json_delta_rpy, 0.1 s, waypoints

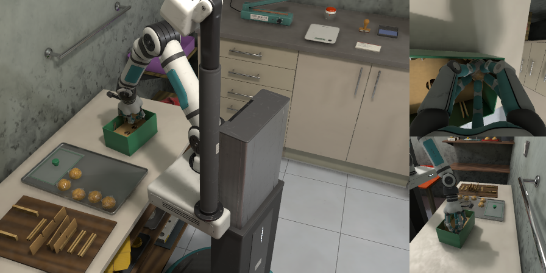R 624 -212 93, 29 -36 -89, -68 -73 8, 26, tips 0 -20 147, 20 -7 147, 12 17 147, -12 17 146, -20 -6 147. Base. Camera -548 920 1223, 45 -65 -62, -82 -57 0

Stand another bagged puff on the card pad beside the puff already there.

{"arm": {"position": {"x": -0.3, "y": -0.6, "z": 15.2}, "rotation": {"roll": 4.0, "pitch": 3.5, "yaw": 0.1}, "grip": 0.32, "thumb": {"thumb_x": 0.0, "thumb_y": -13.8, "thumb_z": -0.9}, "index": {"index_x": 12.5, "index_y": -3.5, "index_z": -0.9}, "middle": {"middle_x": 7.7, "middle_y": 10.7, "middle_z": -0.6}, "ring": {"ring_x": -8.1, "ring_y": 10.5, "ring_z": -0.1}, "little": {"little_x": -12.6, "little_y": -4.6, "little_z": -0.1}}, "base": {"forward": -0.5, "left": -0.7, "turn_left": 0.0}}
